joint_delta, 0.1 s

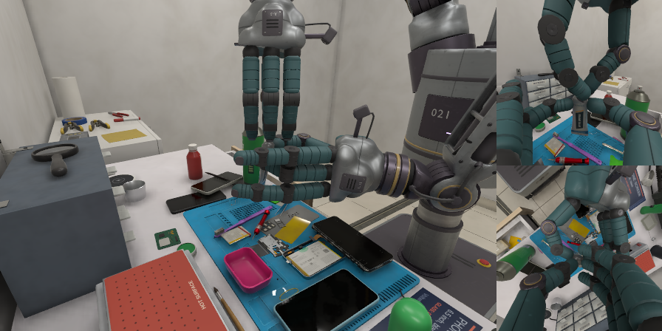R joints -10 52 -4 82 -17 45 -37, 807 -66 992, 7 10 -99, 57 81 13, 5, tips 0 -17 231, 37 9 233, 0 16 235, -37 9 233. L joints 11 79 -3 94 -63 -80 87, 816 -70 941, 63 -77 10, -77 -63 3, 26, tips 0 30 208, 37 -139 226, 0 -24 210, -37 -125 232. Torso joints 176. Camera 1126 372 1135, -48 -79 -39, -85 52 -2

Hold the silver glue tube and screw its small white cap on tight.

R433502416518547469744495t500505498i500500500m500494498r500500500 L500499500501501501499485t500496498i500497498m500507497r500500500
